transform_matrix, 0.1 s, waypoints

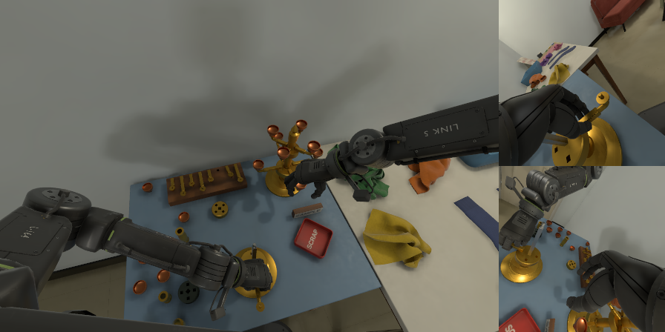R 434 -101 288, -1 0 -100, 15 99 0, 40, tips 13 13 104, 20 66 106, 5 66 105, -9 34 56, -18 33 50. L 244 -4 119, -3 -2 -100, -22 98 -1, 8, tips 12 -29 104, 20 -49 105, 6 -49 105, -8 -36 47, -18 -35 43. Base. Head 5 53. Camera 128 6 793, 60 5 -80, 9 -100 0
right matrix: -0.989 0.145 -0.007 0.434 0.145 0.989 0.002 -0.101 0.007 0.001 -1.000 0.288; gripper: 0.040; thumb: 0.013 0.013 0.104; index: 0.020 0.066 0.106; middle: 0.005 0.066 0.105; ring: -0.009 0.034 0.056; little: -0.018 0.033 0.050
left matrix: -0.976 -0.216 -0.027 0.244 -0.215 0.976 -0.020 -0.004 0.031 -0.013 -0.999 0.119; gripper: 0.008; thumb: 0.012 -0.029 0.104; index: 0.020 -0.049 0.105; middle: 0.006 -0.049 0.105; ring: -0.008 -0.036 0.047; little: -0.018 -0.035 0.043
base: 0.000 0.000 0.000
head: 0.088 0.924

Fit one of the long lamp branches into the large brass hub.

right matrix: -0.989 0.145 -0.007 0.434 0.145 0.989 0.001 -0.100 0.007 0.000 -1.000 0.287; index: 0.019 0.066 0.106; ring: -0.009 0.033 0.055; little: -0.017 0.033 0.049
left matrix: -0.974 -0.224 -0.027 0.244 -0.224 0.974 -0.015 -0.004 0.030 -0.009 -1.000 0.112; gripper: 0.000; thumb: 0.014 -0.041 0.100; index: 0.019 -0.044 0.103; middle: 0.005 -0.043 0.102
head: 0.085 0.924
